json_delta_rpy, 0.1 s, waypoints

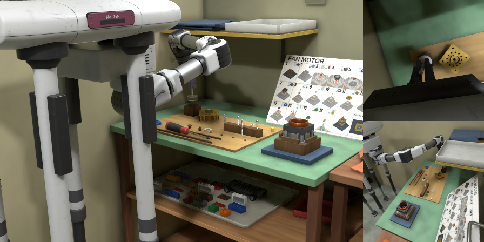R 836 253 918, 36 -3 -93, -6 -100 1, 8. Base. Camera -696 -983 1309, 73 62 -27, 64 -77 -2

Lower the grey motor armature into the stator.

{"arm": {"position": {"x": -0.7, "y": -1.0, "z": 26.3}, "rotation": {"roll": -0.1, "pitch": -0.2, "yaw": 0.0}, "grip": 0.00}, "base": {"forward": 0.1, "left": 0.6, "turn_left": 0.0}}
